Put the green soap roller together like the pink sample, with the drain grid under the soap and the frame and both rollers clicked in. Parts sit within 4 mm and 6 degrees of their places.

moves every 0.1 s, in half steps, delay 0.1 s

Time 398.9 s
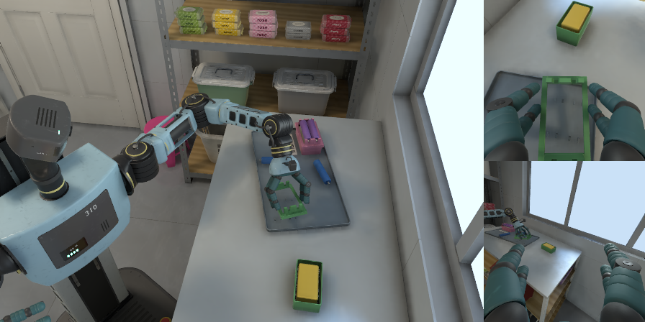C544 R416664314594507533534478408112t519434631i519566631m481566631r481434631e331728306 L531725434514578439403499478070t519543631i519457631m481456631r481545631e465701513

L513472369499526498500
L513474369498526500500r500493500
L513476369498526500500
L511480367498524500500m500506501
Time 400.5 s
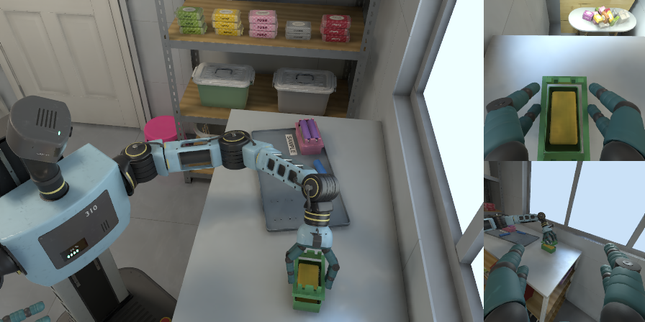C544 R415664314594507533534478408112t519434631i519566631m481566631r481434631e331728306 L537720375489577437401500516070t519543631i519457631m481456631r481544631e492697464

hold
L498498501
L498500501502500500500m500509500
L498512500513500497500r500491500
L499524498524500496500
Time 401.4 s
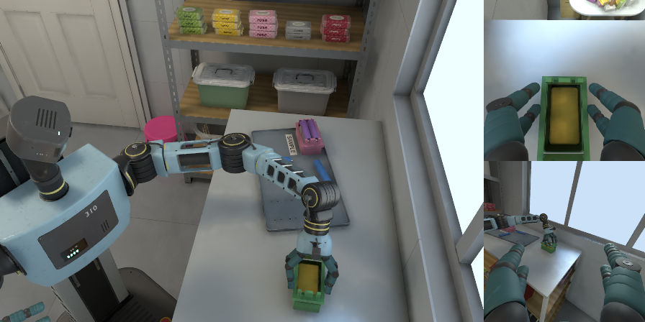C544 R415664314594507533534478408112t519434631i519566631m481566631r481434631e331728306 L537726375491585448401500516070t519543631i519457631m481456631r481544631e492696460

L498520501
L498516501t500506500i500494500m500504501r500497501
L498510501t500509500i500491500m500499501r500501501
Lm500498501r500502501
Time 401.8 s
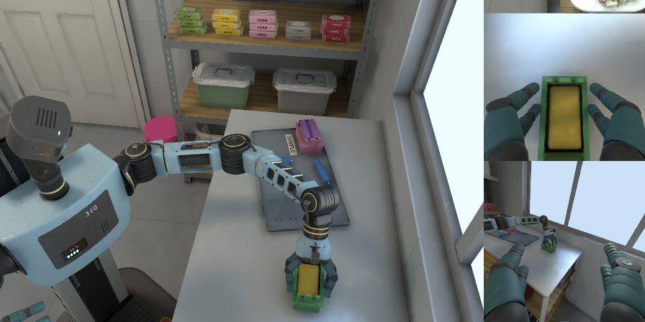C544 R415664314594507533534478408112t519434631i519566631m481566631r481434631e331728306 L537729375491585449401500517078t519548631i519453631m481455632r481545632e492697460

Lm500497501r500503501
Lm500496500r500505500
Lm500495499r500505499
Lr500504499
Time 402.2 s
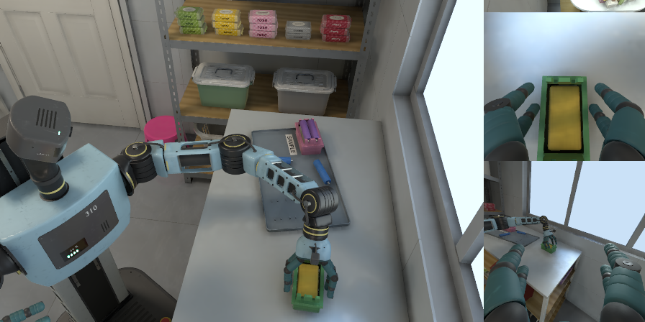C544 R415664314594507533534478408112t519434631i519566631m481566631r481434631e331728306 L537730375491585449401500517087t519552631i519448631m481451632r481549632e492697460

Lm500497499r500503499
hold
hold
L499482510
L500466516t500495500i500506500m500505500r500495500
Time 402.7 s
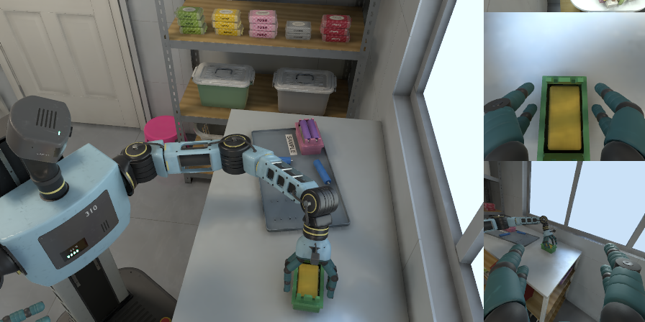C544 R415664314594507533534478408112t519434631i519566631m481566631r481434631e331728306 L537729375491585449401500517087t519552631i519448631m481448631r481552631e492697460

L499466518500502500500t500488500i500512500m500511500r500489500
L499478512i500512500m500511500r500489500
Lt500489500i500512500m500511500r500489500
Lt500489500i500512500m500511500r500489500
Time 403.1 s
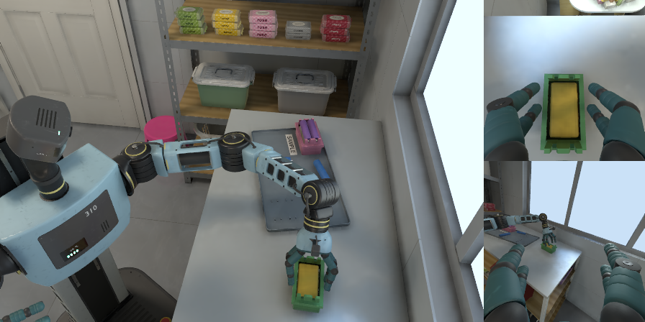C544 R415664314594507533534478408112t519434631i519566631m481566631r481434631e331728306 L538725377491585449402500517064t519540631i519460631m481459631r481542631e492696461

Lt500497500i500504500m500504500r500496500
Lt500487498i500520497m500520497r500480497
Lt500497500i500503500m500505500r500495500
Lt500495499i500507499m500507499r500493499
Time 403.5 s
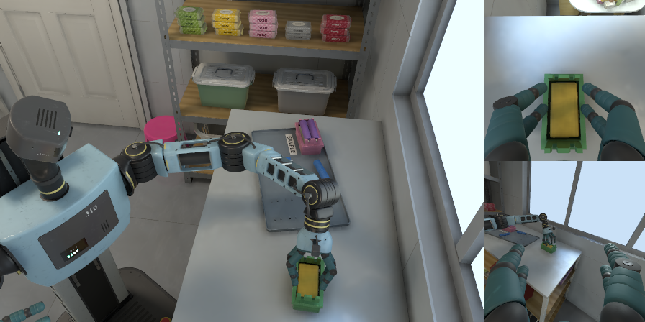C544 R415664314594507533534478408112t519434631i519566631m481566631r481434631e331728306 L538725377491585449402500517039t519529630i519474630m481473630r481528630e492696461

Lt500502501i500495501m500496501r500504501
Lt500502500
hold
L500500502t500501500m500498500
L500506502
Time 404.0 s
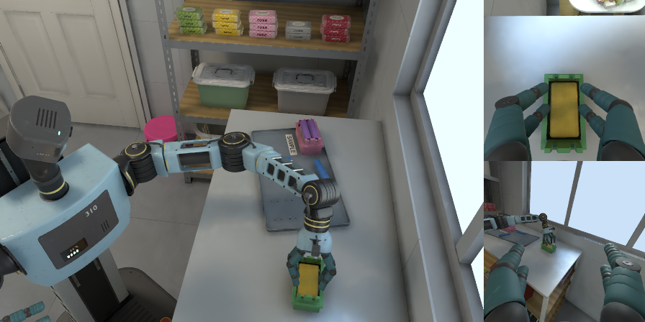C544 R415664314594507533534478408112t519434631i519566631m481566631r481434631e331728306 L538725377491585449402500517045t519531631i519469631m481469631r481531631e492696461

L498512501
L498520500
L499522498
L499522498
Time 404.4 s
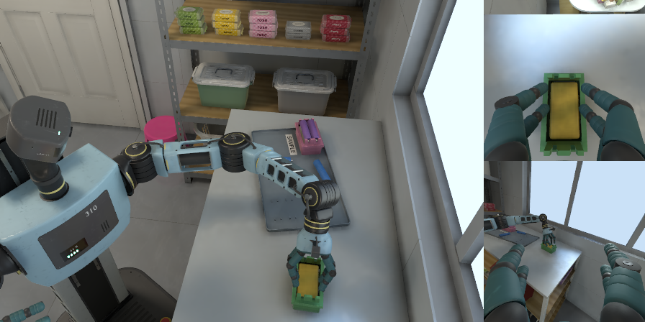C544 R415664314594507533534478408112t519434631i519566631m481566631r481434631e331728306 L538727377491585449402500517046t519531631i519469631m481469631r481531631e492696461

L499528496
L499530496
L501528496
Lm500502501
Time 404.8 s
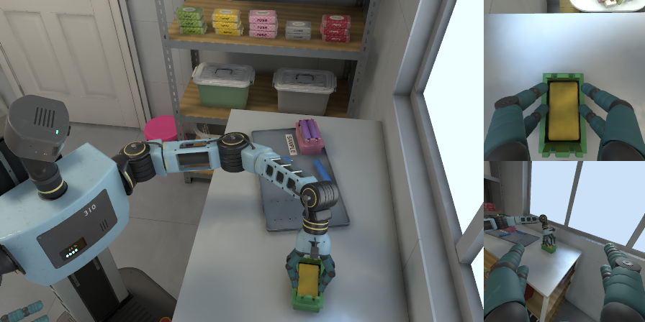C544 R415664314594507533534478408112t519434631i519566631m481566631r481434631e331728306 L537727377491585449402500517046t519531631i519469631m481467631r481530630e492697461

Lm500503501
Lr500503501
Lm500504501r500503502
hold
Lr500503502
L501510496m500504501
L501484496r500504502
L497460518498492501500m500505501
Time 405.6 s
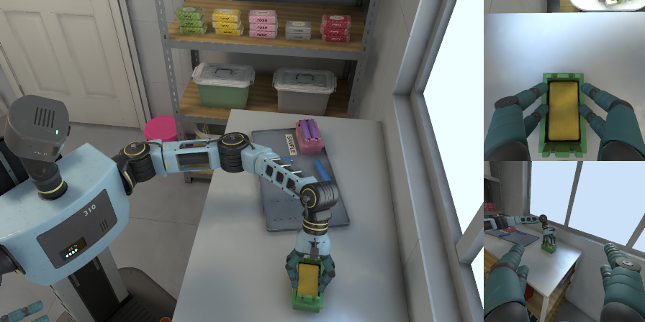C544 R415664314594507533534478408112t519434631i519566631m481566631r481434631e331728306 L537727377491586449401500517046t519531631i519469631m481468631r481530631e492696460

L492444554496476501500
L486442602494458500500t500497500i500505499m500505499r500494499
L483458632494448500500t500489498i500517496m500515496r500481496
L483476646494442500500t500496499i500506499m500505498r500494498
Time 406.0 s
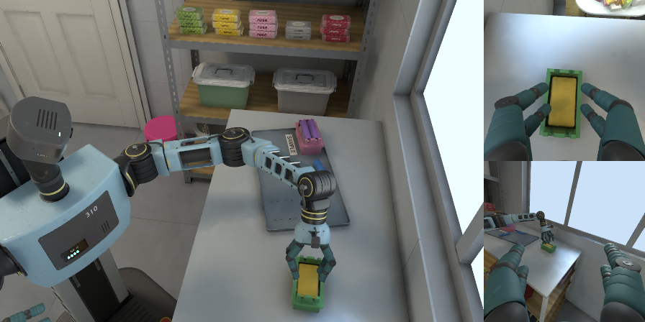C544 R415664314594507533534478408112t519434631i519566631m481566631r481434631e331728306 L537720386499585447400500503043t519530631i519471631m481473631r481531632e490695475

L483490648496440501500t500500501i500498501m500497501r500500499
L482496650496440501500t500504501m500492502r500506501
L480498650496440501500i500495501
L482498650496442499500
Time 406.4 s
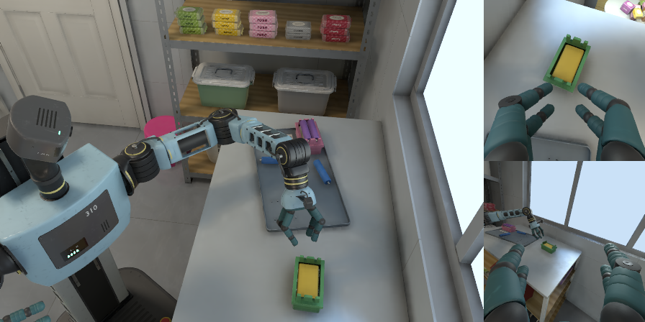C544 R415664314594507533534478408112t519434631i519566631m481566631r481434631e331728306 L535718410517583447405500470038t519528631i519473631m481474631r481527630e479698499

L482500650496440499500
L482502650496440499500
Re500498500 L482504650496440499500e400528576
L482504650497440497500
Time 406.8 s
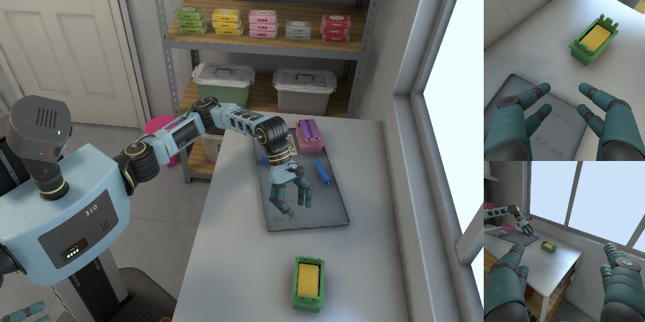C544 R415664314594507533534478408112t519434631i519566631m481566631r481434631e331728306 L533718434535581453420500440040t519528631i519472631m481472631r481528631e463701514

L485504649497440497500
L485508649499440498500
L485508649499440498500
L483510648499440496500e406524528
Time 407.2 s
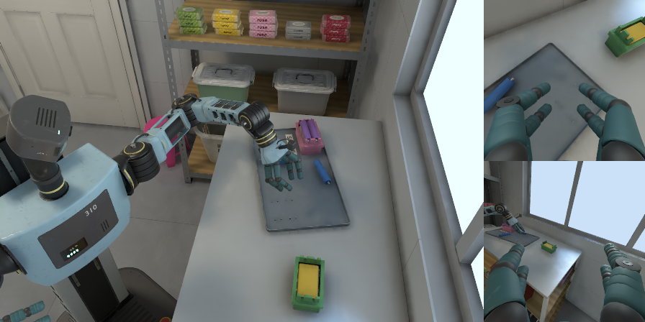C544 R415664314594507533534478408112t519434631i519566631m481566631r481434631e331728306 L531719459550579465444499417040t519528631i519472631m481472631r481528631e447706522

L483512648499440496500e415522519
L484514643501442496500e420520515
L487516633501444496500e432512509
L488518612501452496500e445508505
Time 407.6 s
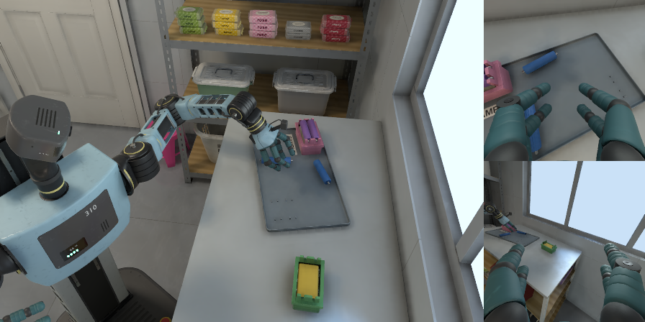C544 R415664314594507533534478408112t519434631i519566631m481566631r481434631e331728306 L529721483561578483474499403040t519528631i519472631m481472631r481528631e433709525

L490520586500462498500
L494518556500474498500
hold
hold
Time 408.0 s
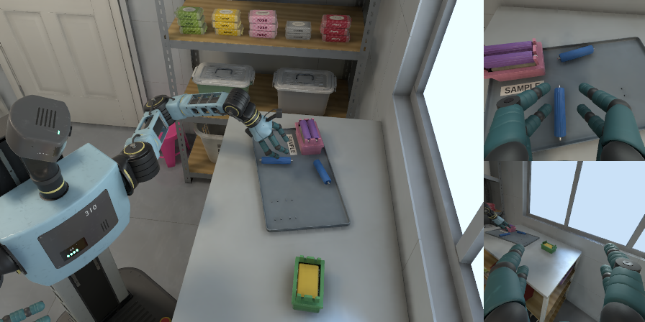C544 R415664314594507533534478408112t519434631i519566631m481566631r481434631e331728306 L528724497564577496494499400040t519528631i519472631m481472631r481528631e427710526

hold
L498500501
hold
L498504501
L498526500
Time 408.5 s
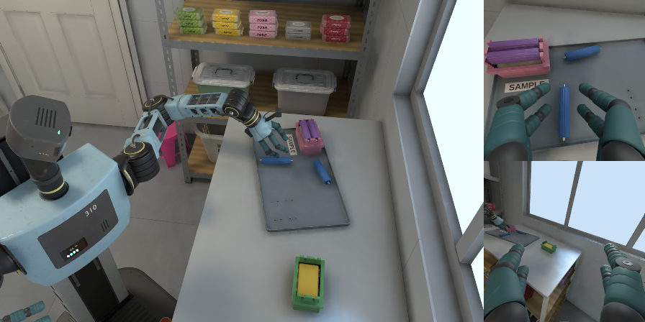C544 R415664314594507533534478408112t519434631i519566631m481566631r481434631e331728306 L528724497564577497496500400040t519528631i519472631m481472631r481528631e427710526

L498550500
L496562499
L496558499t500496500i500504500m500504500r500496500e484510498
L496542499t500493499i500512498m500512497r500489498e490512498
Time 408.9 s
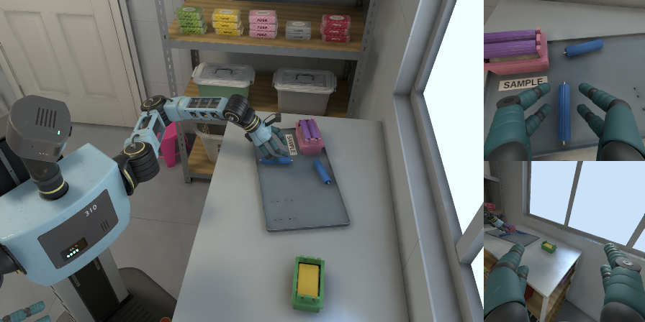C544 R415664314594507533534478408112t519434631i519566631m481566631r481434631e331728306 L528732497564577497496500400040t519528631i519472631m481472631r481528631e424711526

L498528501t500496500i500503500m500503500r500496500
Lt500491498i500514496m500515496r500486496
Lt500501501i500497501m500497501r500502501
hold
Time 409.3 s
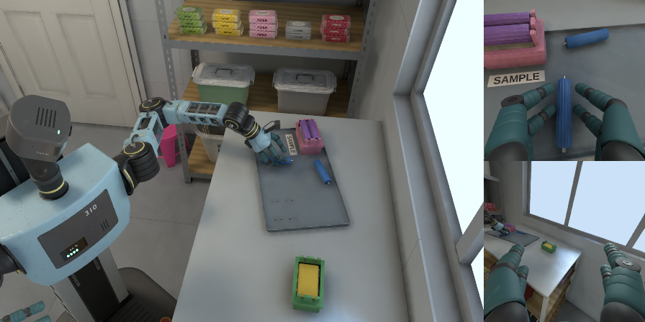C544 R415664314594507533534478408112t519434631i519566631m481566631r481434631e331728306 L528737497564577497496500400022t519520630i519482629m481482630r481519630e423712526

Lt500497501i500501502m500497501r500503502
Lt500495500i500503501m500499501
Li500505500
Lt500496499i500506498m500507498r500492498
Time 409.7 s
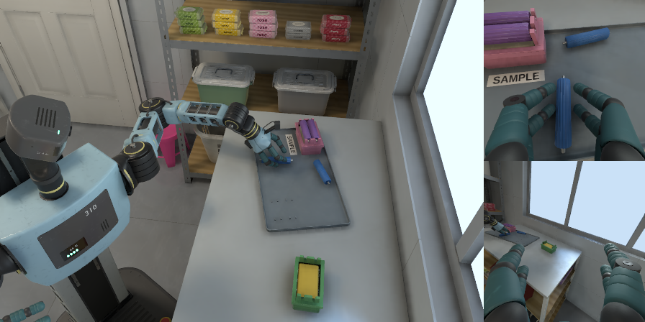C544 R415664314594507533534478408112t519434631i519566631m481566631r481434631e331728306 L528737497564577497496500400020t519518631i519482631m481478631r481522631e423712526

Lt500489496i500517493m500520493r500480493
Lt500497500i500505499m500505499r500495499
Lt500493497i500512495m500513495r500487495
Lt500506503i500491504m500501501r500499501
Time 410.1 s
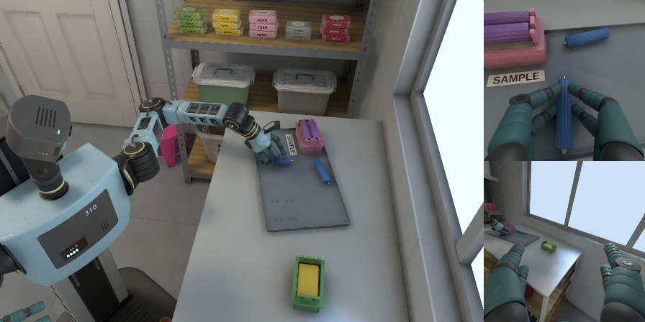C544 R415664314594507533534478408112t519434631i519566631m481566631r481434631e331728306 L528737497564577497496500400003t519511629i519492628m481482630r481518631e423712526

Lt500505502i500491503m500502501
Lr500498501
L500500500r500497500
Lm500503500
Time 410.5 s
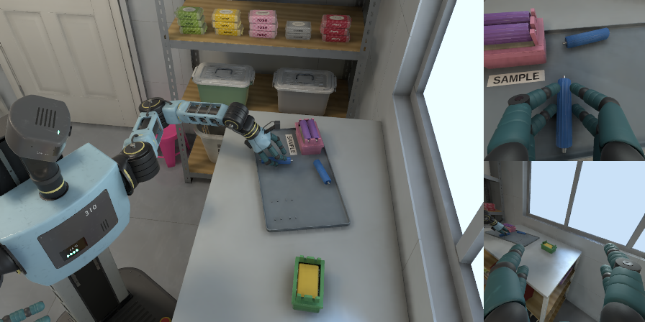C544 R415664314594507533534478408112t519434631i519566631m481566631r481434631e331728306 L527737497564577497496500400015t519516631i519485631m481481632r481519632e423712526

Lm500504499r500496499
L500494500
L500480500m500505499r500496499
L501462490500506500500r500495499
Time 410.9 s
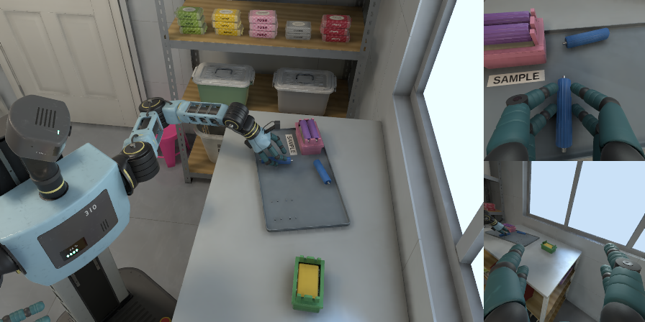C544 R415664314594507533534478408112t519434631i519566631m481566631r481434631e331728306 L528736497564577497496500400016t519516631i519483631m481482632r481518632e423712526

L503444474500518500500
L506436444500532500500m500505498r500495498
L510438414500544500500m500506498r500494498e552492499
L512448388500550500500e572492494
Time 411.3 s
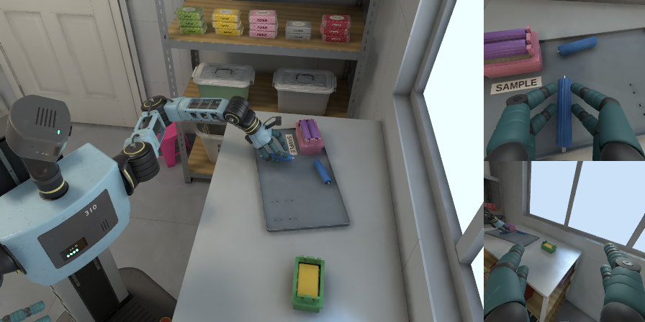C544 R415664314594507533534478408112t519434631i519566631m481566631r481434631e331728306 L528728492563577491485500401016t519516631i519483631m481482632r481518632e428710526

L514456373500554500500m500506498r500494498e577492491
L516466366500556500500e584488486
L516470364500556500500m500507498e587484481
L516476364498556500500m500507497r500493497
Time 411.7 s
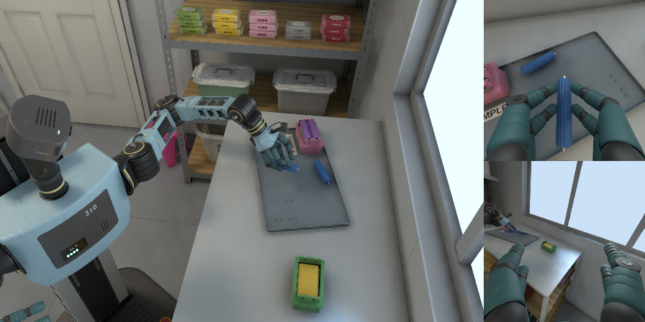C544 R415664314594507533534478408112t519434631i519566631m481566631r481434631e331728306 L531721471557577473456500410016t519516631i519483631m481482632r481518632e442708524

L516478364498556500500
L516480364498556500500
L517484362498554500500m500508497
L517486362499554498500r500492498
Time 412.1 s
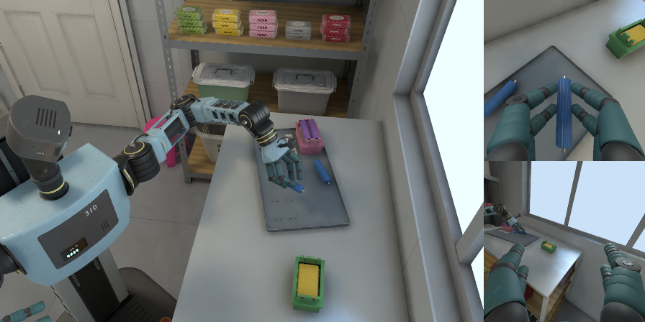C544 R416664314594507533534478408112t519434631i519566631m481566631r481434631e331728306 L533718448546577456431500428016t519516631i519483631m481482631r481518631e457704518

L517488362499554498500
L517490362498556500500
L517492360498556500500r500491497
L519494360498556500500m500508498
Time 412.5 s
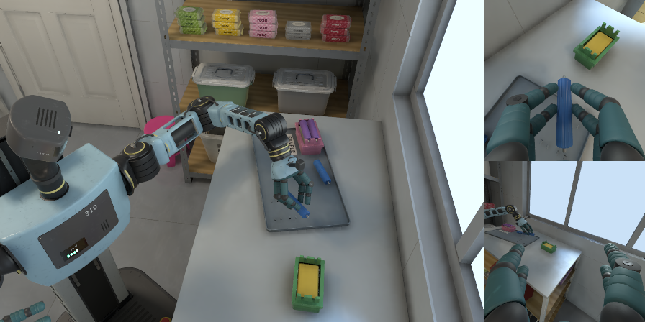C544 R415664314594507533534478408112t519434631i519566631m481566631r481434631e331728306 L536716425530577444412500453017t519516631i519483631m481482631r481518631e472700506

L519498360499554498500m500509498
L519500360499554498500r500490497e575472383
L517502360499554498500e568478373
L518506366499552498500e560480363
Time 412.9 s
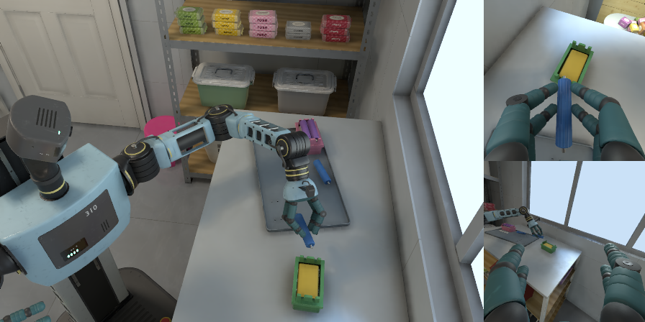C544 R416664314594507533534478408112t519434631i519566631m481566631r481434631e331728306 L539716402511577437402499483017t519516631i519483631m481482632r481518631e485696488

L518510374500550498500m500510497
L515518394500542500500r500490497
L510522422498532500500
L506520452498520500500m500510496
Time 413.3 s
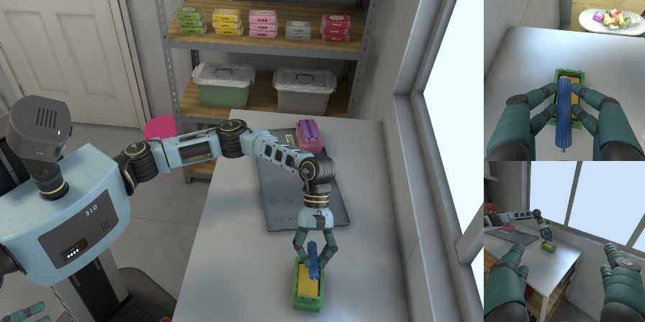C544 R416664314594507533534478408112t519434631i519566631m481566631r481434631e331728306 L541717381493577437401499510017t519516631i519483631m481482632r481518631e491694466

L501512480r500489497
Lm500511496
hold
L500500502r500489496
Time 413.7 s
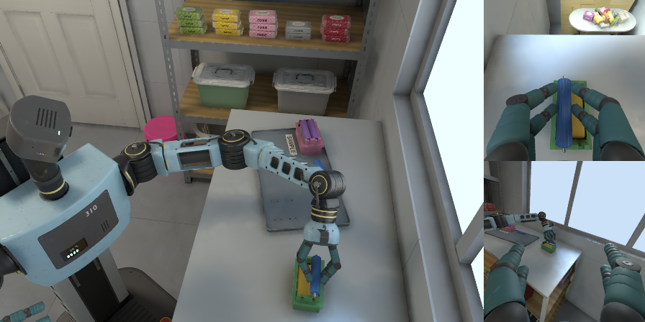C544 R415664314594507533534478408112t519434631i519566631m481566631r481434631e331728306 L541720377489577437401499517017t519516631i519483631m481483631r481518632e492695462

hold
Lm500511496r500488496
L499506504500502498500
L500512506
L500520506m500512496
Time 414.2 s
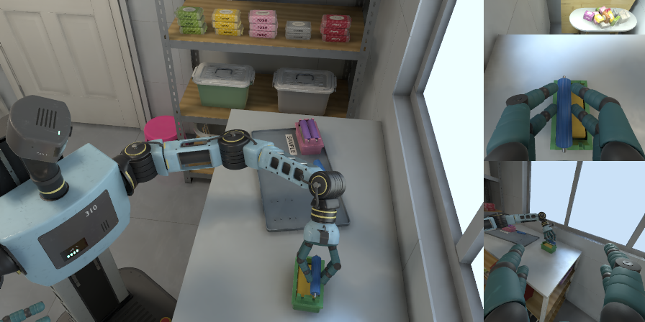C544 R415664314594507533534478408112t519434631i519566631m481566631r481434631e331728306 L541721377489577437402500517017t519516631i519483631m481482631r481518632e492695462

L500522506500502500500r500488495
L499520504
L499518504
L498514501r500487495
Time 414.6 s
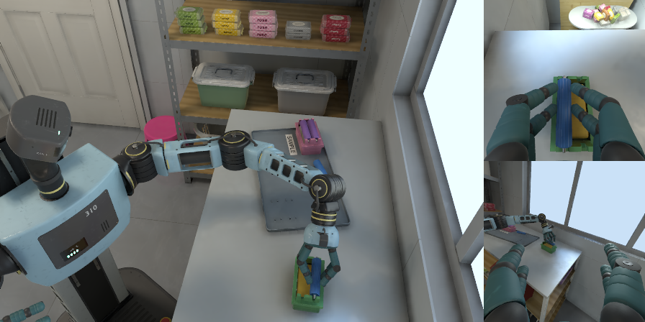C544 R415664314594507533534478408112t519434631i519566631m481566631r481434631e331728306 L542724378488577437402500518017t519516631i519483631m481483631r481518631e492696463

L498510501t500506500i500494500m500506496r500493496
Lt500510500i500490500m500501497r500499497
Lm500499497r500500497
L500500502m500498498r500501498
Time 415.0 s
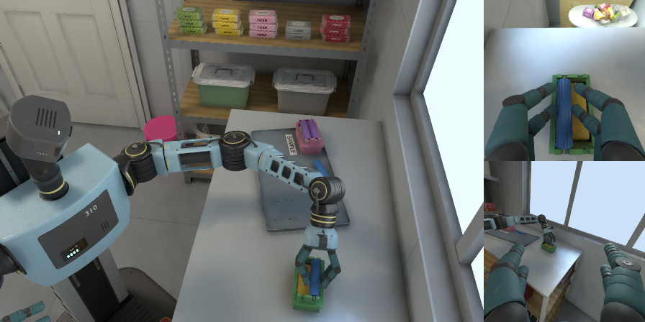C544 R415664314594507533534478408112t519434631i519566631m481566631r481434631e331728306 L542726378488577437402500518032t519524631i519476631m481482629r481519630e492697463

Lm500497499r500502499
Lm500495501r500503500
Lm500494502r500504501
Lm500494502r500505502
